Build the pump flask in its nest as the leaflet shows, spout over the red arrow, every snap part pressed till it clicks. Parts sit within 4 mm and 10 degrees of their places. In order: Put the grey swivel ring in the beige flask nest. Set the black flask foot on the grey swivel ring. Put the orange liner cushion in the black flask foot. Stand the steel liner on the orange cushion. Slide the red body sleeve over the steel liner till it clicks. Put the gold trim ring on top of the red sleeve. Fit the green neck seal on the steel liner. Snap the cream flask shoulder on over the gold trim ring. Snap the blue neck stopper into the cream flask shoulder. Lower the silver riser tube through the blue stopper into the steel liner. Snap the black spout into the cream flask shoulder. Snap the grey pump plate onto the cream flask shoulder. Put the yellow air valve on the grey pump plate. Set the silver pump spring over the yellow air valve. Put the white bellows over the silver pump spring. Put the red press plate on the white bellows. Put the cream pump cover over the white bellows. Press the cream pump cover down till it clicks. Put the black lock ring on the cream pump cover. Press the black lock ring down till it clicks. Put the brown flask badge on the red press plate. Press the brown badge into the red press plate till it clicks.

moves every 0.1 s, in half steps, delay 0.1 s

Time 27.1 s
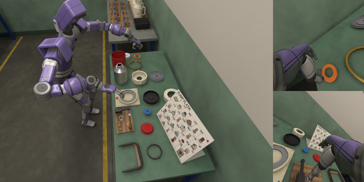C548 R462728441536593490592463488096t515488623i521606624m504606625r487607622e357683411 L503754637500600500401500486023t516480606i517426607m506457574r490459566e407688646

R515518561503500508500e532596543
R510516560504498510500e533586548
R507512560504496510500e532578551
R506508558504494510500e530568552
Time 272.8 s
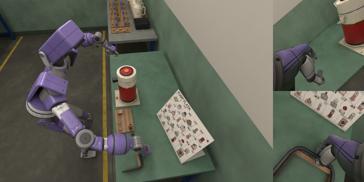C548 R507774348467594493592534520016t515532625i524563626m506563626r490540566e431697340 L443723557501600500400501504028t517483606i516424608m506456574r490460566e347691556

Rt500501499i500493499m500499499
Rt500506498i500497498m500497498
Rt501514496i499496498m500495498r500500498
Rt502520494i498494498m500492497r500500497
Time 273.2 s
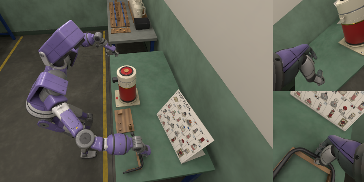C548 R507774348467594493592534520012t515532625i524558626m506560625r490540566e431697340 L443723557501600500400501504028t517483606i516424608m506456574r490460566e347691556

Rt502519493i498491497m500491496r500500497
Rt502517494i498489496m499490495r500500497
Rr500500497
Rr500500497
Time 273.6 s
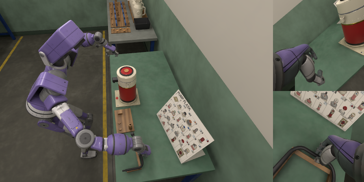C548 R507774348467594493592534520009t515536624i524560626m507560626r490540563e431697339 L443723557501600500400501504028t517483606i516424608m506456574r490460566e347691556

Rr500500497
hold
Rr500501497
hold
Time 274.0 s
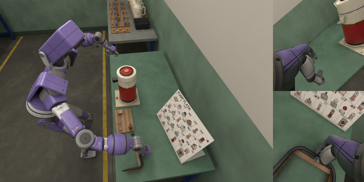C548 R507774348467594493592534520009t515536624i524559626m506560625r490540559e431697339 L443723557501600500400501504028t517483606i516424608m506456574r490460566e347691556

R500498500
R500480500r500501499
R501456502499498498500
R509436511502494492500
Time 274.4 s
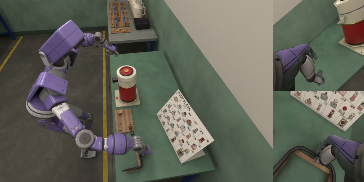C548 R507773348466594493592534520009t515536624i524559626m506560625r490541557e431696339 L443723557501600500400501504028t517483606i516424608m506456574r490460566e347691556

R517424520505488485500r499501499e488468474
R527414535506484480500e491466478
R533412545507484477500
R537412555510484475500
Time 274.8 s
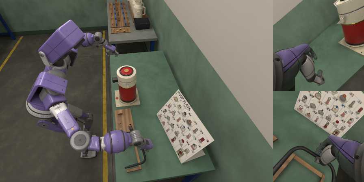C548 R511757353477597493593524528009t515536624i524559626m506560625r489543556e429690333 L443723557501600500400501504028t517483606i516424608m506456574r490460566e347691556

R538414556510486475500
R535414558511486476500
R532414562511488476500
R527418566511490476500
